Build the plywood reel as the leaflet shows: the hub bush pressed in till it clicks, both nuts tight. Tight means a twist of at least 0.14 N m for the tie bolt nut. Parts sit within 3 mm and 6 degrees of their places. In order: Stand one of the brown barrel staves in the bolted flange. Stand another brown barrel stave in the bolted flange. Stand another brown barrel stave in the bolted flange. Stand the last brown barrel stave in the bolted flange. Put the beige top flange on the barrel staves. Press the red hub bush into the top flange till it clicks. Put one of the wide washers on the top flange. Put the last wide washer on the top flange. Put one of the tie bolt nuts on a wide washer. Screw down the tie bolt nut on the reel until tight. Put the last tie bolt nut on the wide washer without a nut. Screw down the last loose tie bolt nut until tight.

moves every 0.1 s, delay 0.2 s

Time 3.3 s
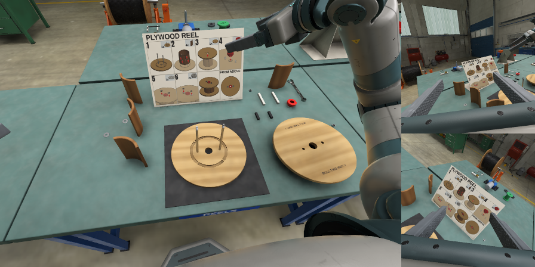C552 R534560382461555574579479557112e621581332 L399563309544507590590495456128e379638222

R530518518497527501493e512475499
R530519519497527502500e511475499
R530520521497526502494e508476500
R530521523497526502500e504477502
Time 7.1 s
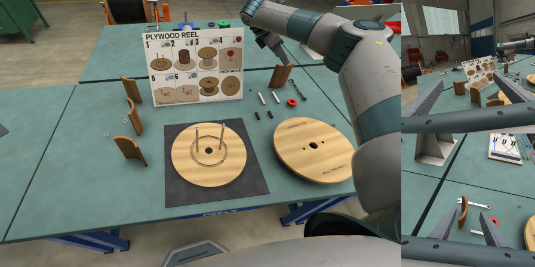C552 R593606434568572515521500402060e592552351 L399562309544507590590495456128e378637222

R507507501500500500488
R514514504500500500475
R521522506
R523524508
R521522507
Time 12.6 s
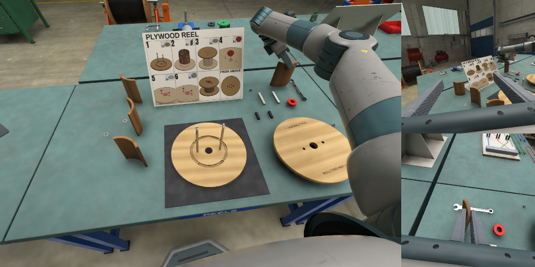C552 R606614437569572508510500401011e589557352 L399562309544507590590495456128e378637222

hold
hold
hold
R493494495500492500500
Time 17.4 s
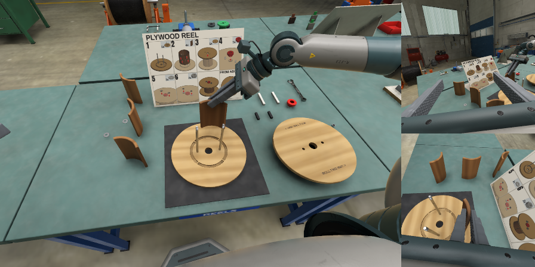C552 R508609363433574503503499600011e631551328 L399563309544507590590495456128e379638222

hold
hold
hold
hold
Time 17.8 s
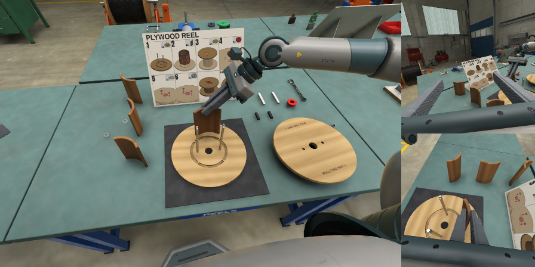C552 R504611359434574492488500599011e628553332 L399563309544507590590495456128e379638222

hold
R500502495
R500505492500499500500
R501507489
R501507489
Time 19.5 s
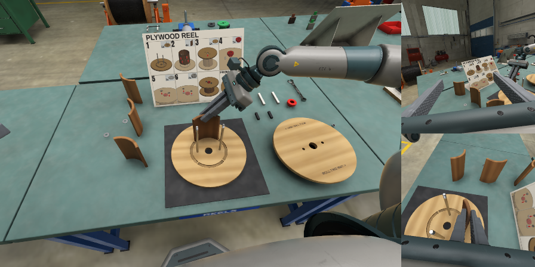C552 R504615356433573491487499599011e628556331 L399563309544507590590495456128e379638222

R503501499
R501501499
hold
hold
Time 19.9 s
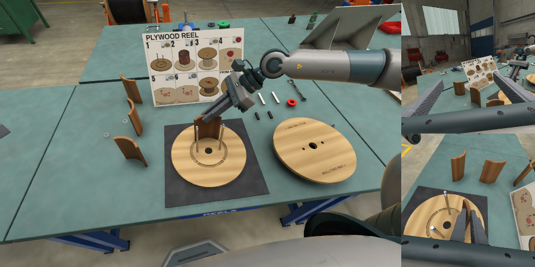C552 R505616356431572492487499599011e630557330 L399563309544507590590495456128e379638222

R500500500500500500514
R499500502500500500513
hold
R500497501
R506489500
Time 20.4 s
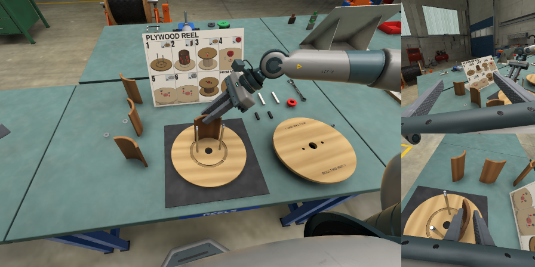C552 R505616356431572491487499599024e629557330 L399563309544507590590495456128e379638222

R511479501
R517469501
R519463501
R520462501e514484488
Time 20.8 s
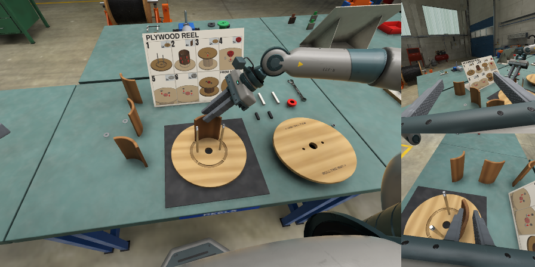C552 R507613357431572492487499599024e631556328 L399563309544507590590495456128e379638222

R518465501
R512475501
R507486500
hold
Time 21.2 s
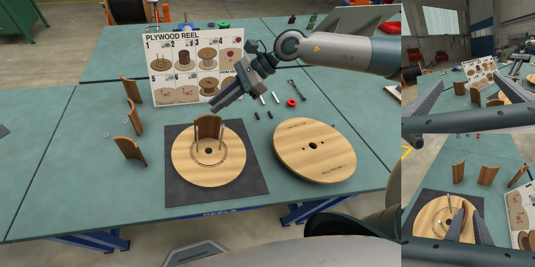C552 R512602357431572492487499599024e635551325 L399563309544507590590495456128e379638222

hold
hold
hold
R489500505500503500500
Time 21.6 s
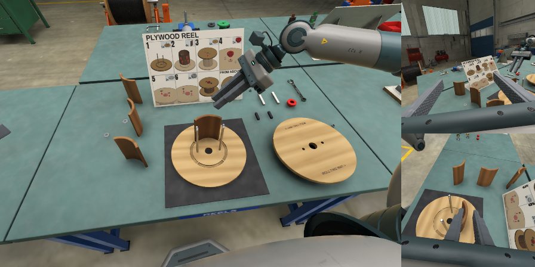C552 R513600357431572491487499599024e636551324 L399563309544507590590495456128e379638222

R476501513500506500500
R458502523500510500500
R445503531500513500510
R437503536500516500500e447491541
R433504538500517500507
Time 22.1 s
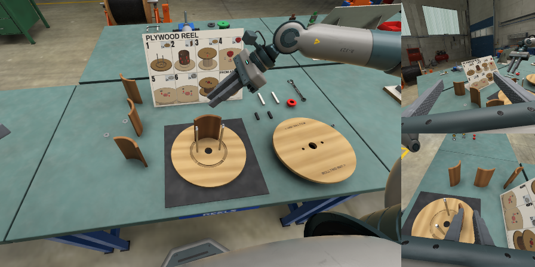C552 R506601362431572496493500600025e628551331 L399563309544507590590495456128e379638222

R432503539500517500500
R432503539501517500507
R432503539501518501500
R433504539501518501500
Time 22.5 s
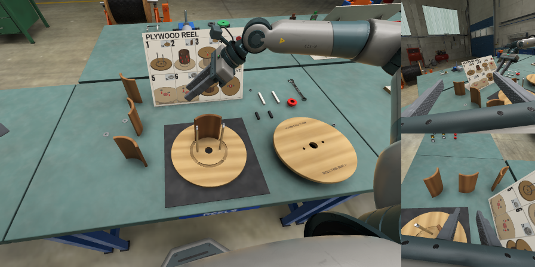C552 R486601374431572507510500600049e610547343 L399562309544507590590495456128e378637222

R433504539501518501500e427496527
R433504539501518500511e426496523
R433504539501518500500e424498519
R433504540501517500500e422502515
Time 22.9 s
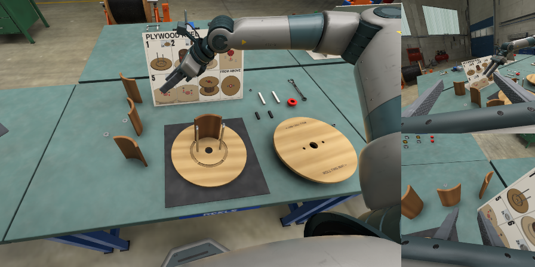C552 R465603386433572519528500596060e589545352 L399562309544507590590495456128e379637222

R434503540501517501500e420504511
R436503539501517501500
R444503533501516501500
R454503527501513500500
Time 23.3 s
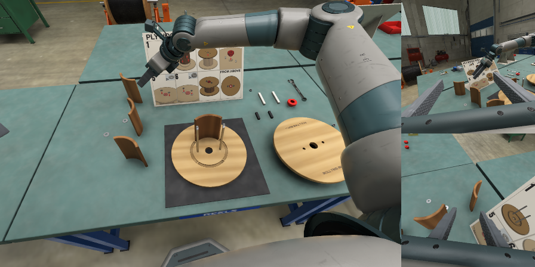C552 R445605399438572530544500590060e565546356 L399563309544507590590495456128e379637222

R471501518501509500500
hold
R496498504
hold
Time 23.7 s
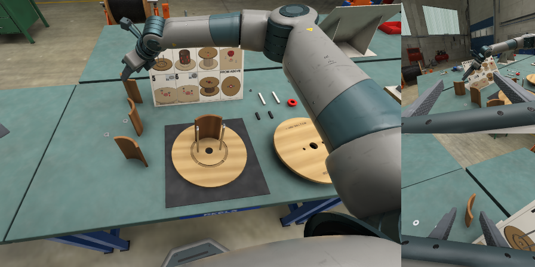C552 R431606407443572538555500583060e551547356 L400563309544507590590495456128e379638222

hold
hold
R495507503500500501488
R489515507500500501475
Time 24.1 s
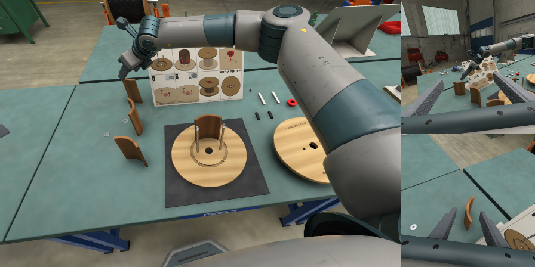C552 R430606408443572539556500583060e550547356 L400563309544507590590495456128e379638222

R484522511
R482524512
R483522511
R486518509
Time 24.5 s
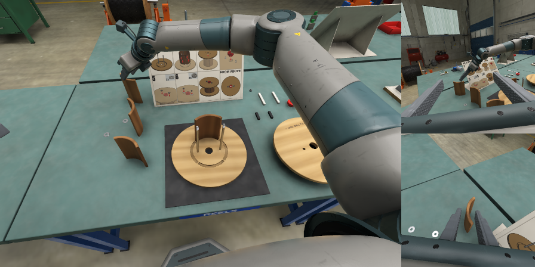C552 R426611410442572539556500583035e544552356 L399563309544507590590495456128e379638222

R488515507
R491512507
R493509504
hold
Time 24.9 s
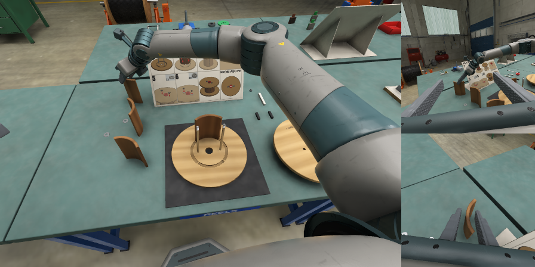C552 R422617413442572539556500583035e538556355 L400563309544507590590495456128e379638222

hold
hold
hold
R501499499500500500465
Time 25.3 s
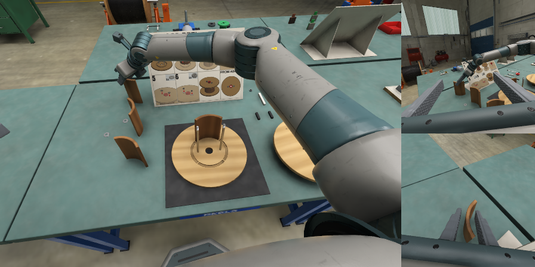C552 R420619414442572539556500583035e537557354 L400563309544507590590495456128e379638222

hold
hold
hold
R502497499
R502487499
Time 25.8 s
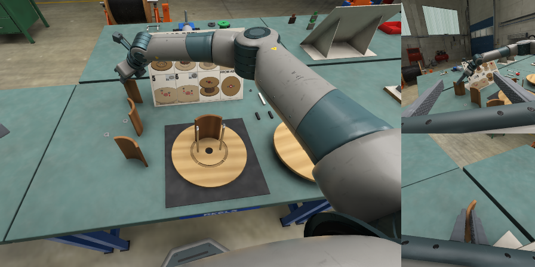C552 R420619414442572539556500583012e536557354 L400563309544507590590495456128e379638222

R502475499
R501459499e500476501
R501448498
R502441498
R502438499
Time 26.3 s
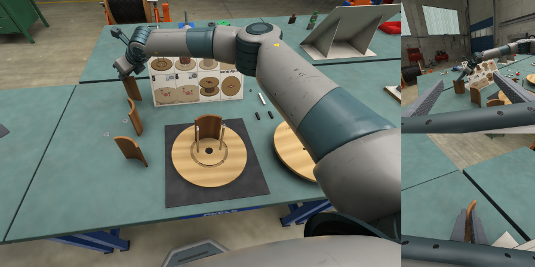C552 R420612414442572539556500583012e537551354 L400563309544507590590495456128e379638221

R502437499
R502438499
R502445499
R502453499
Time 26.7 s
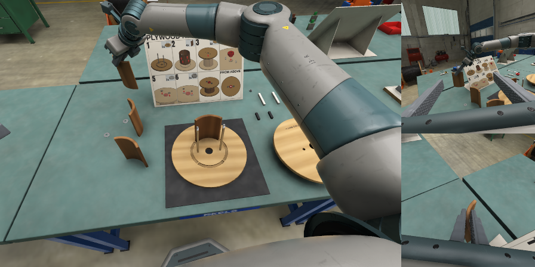C552 R420594414442572539556500583012e538541354 L400563309544507590590495456128e379638221

R501468499
hold
hold
hold
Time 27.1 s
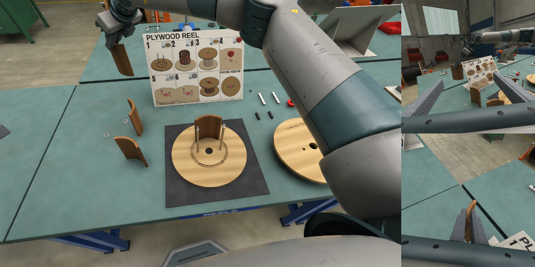C552 R420580414442572539556501583012e537535353 L400563309544507590590495456128e379638222

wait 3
R503498499
hold
R504498499
hold
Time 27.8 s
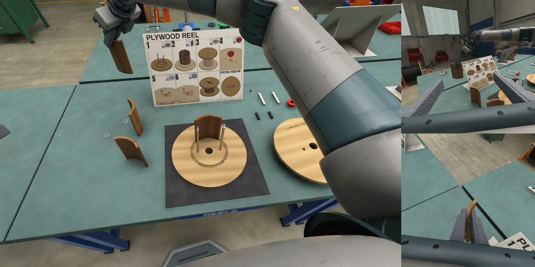C552 R420579414442572539556500583012e537535353 L400563309544507590590495456128e379638221

hold
hold
hold
B497499500
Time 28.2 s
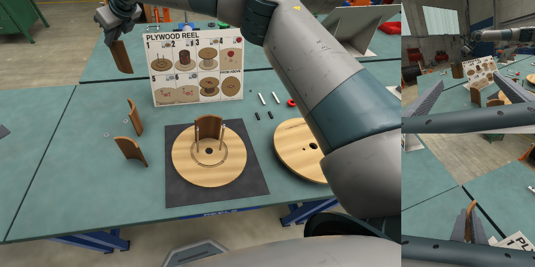C552 R421579414442572539556500583012e538535353 L400563309544507590590495456128e379638221

B489496500
R502498498 B477490500
B464485500
B453481500
B445478500
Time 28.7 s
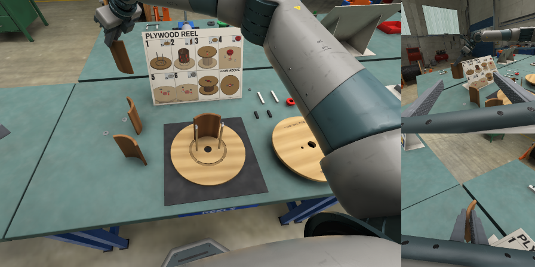C552 R421580414443572539556501583012e541535350 L400563308544507589590494456128e382638218

B440476500
B438475500
B439475500
B443477500
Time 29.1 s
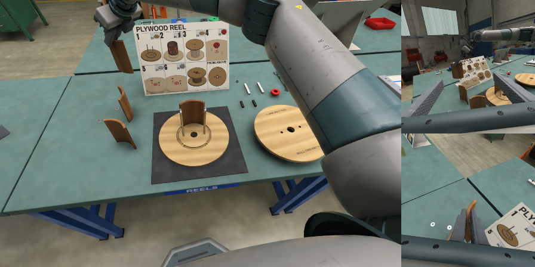C552 R421579414442572539556500583012e540535351 L400563308544507590590495456128e381638219

B450479500
B458483499
B469487500
B481493500
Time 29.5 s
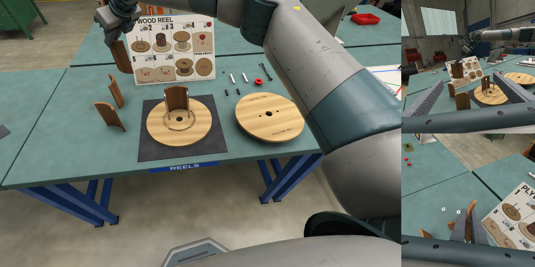C552 R420579415442572539556500583012e538535353 L399563309544507590590495456128e380638221

hold
hold
hold
hold
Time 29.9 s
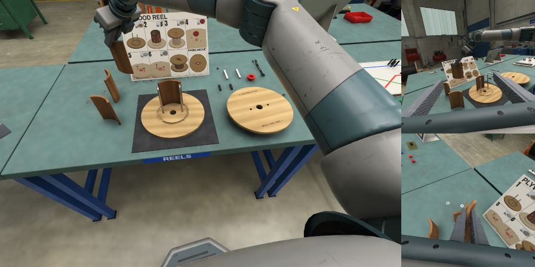C552 R420579415442572539556500583012e536536354 L399563309544507590590495456128e379638223

hold
hold
hold
hold
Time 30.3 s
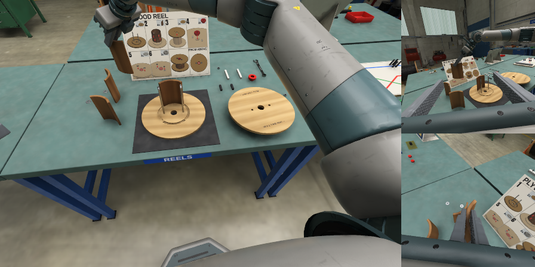C552 R421579414442572539556500583012e538535353 L400563308544507590590495456128e379638221

R502503487500497500500
R505507472500494500500
R509513453500489501500
R513519440500485501500
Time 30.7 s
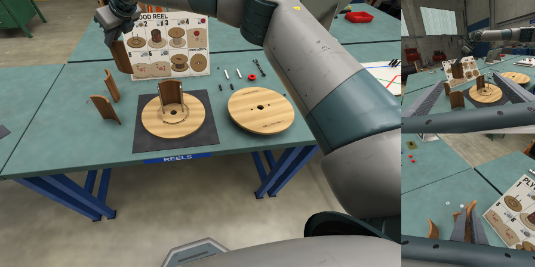C552 R421580413442572538555500583012e540535354 L400563309544507590590495456128e380638221

R519525432500482501500
R524528431500481501500
R533531433500481501500e551518504
R540532438499481501500e555520502
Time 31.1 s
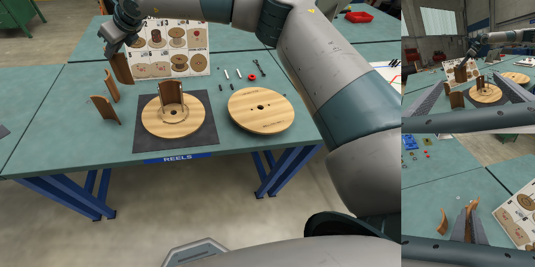C552 R424586396436571530543500590012e552539356 L400563309544507590590495456128e379638222

R550532446499481501500
R557532455499481501500
R563532465499481501500
R568531475499481501500
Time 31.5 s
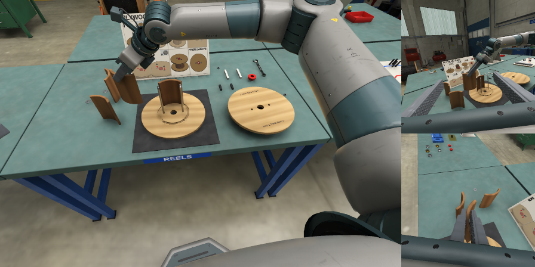C552 R436595378431570517524500597012e570545356 L400563309544507590590495456128e379638222

R570530484499481501500
R570528492500481500500
R563523497500483501500
R553518500500486501500
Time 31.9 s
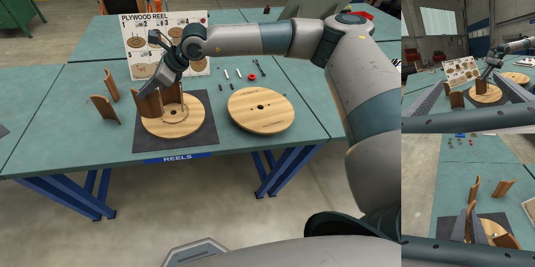C552 R456605370428570503505501600012e590554352 L399563309544507590590495456128e379638222

R535511501
R519505501500495500500
hold
hold
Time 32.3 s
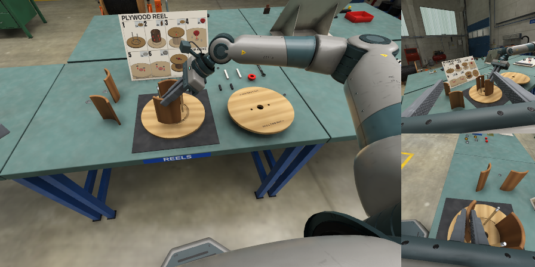C552 R471611370428569493491501600012e600560348 L399563309544507590590495456128e379638222

R501499499
hold
hold
R501501503
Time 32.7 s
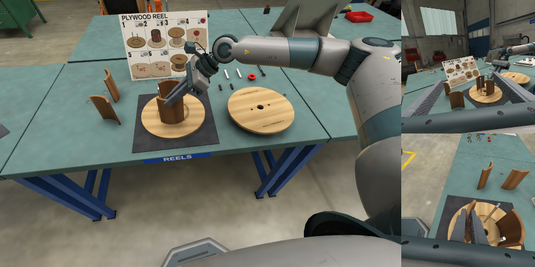C552 R472611370428569492490501599012e601560348 L399563309544507590590495456128e379638222

R500502508
R500504510
R500505510e494503502
R500505507e497502501
R500505503e497502501
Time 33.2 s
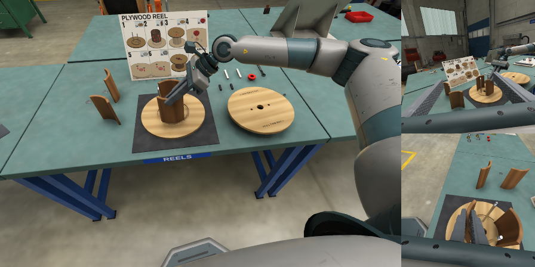C552 R472612373428569492490501599012e600561348 L399563309544507590590495456128e379638222

R500505501e497503501
R501504499
R502503499
R504502499
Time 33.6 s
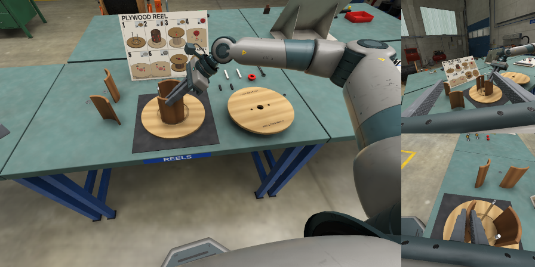C552 R472614374428569492490501599012e599562348 L399563309544507590590495456128e379638222

R504501499
R504501499500500499500
R501501499500500497500
R498502499500500496500
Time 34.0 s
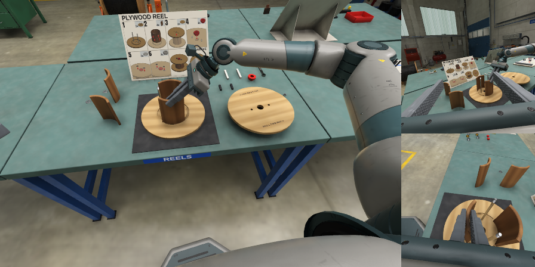C552 R472615374428569492490501599012e600562348 L399563309544507590590495456128e379638222

R496502499
R496501499
R498501499
R500500499
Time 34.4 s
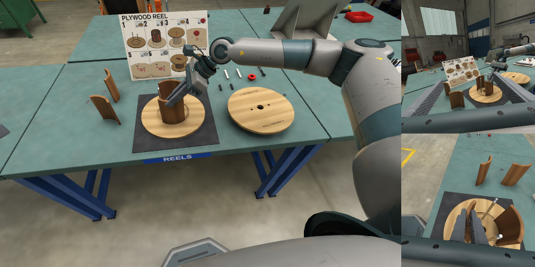C552 R471616374431572492490501599012e598561349 L399563309544507590590495456128e379638222

R501500499
hold
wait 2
R501499497500500500514
R501499496500500500512
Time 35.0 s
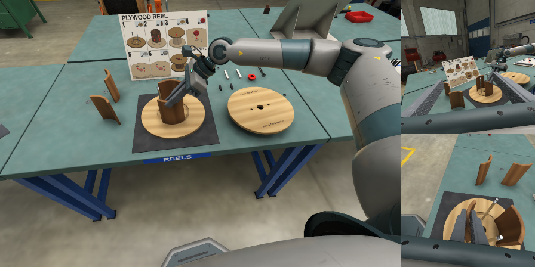C552 R471616374431572492490501599012e597561349 L399563309544507590590495456128e379638222

hold
R502497497
R506489499
R511479500
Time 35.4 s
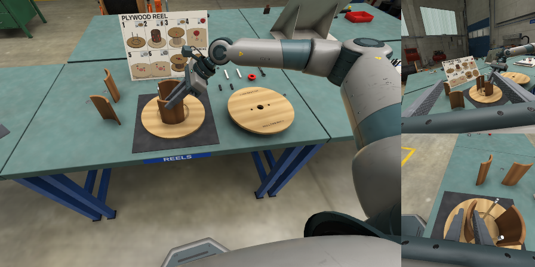C552 R471616373431572492490501599024e598561349 L399563309544507590590495456128e379638222

R517469501
R520463501
R521462501
R519464501
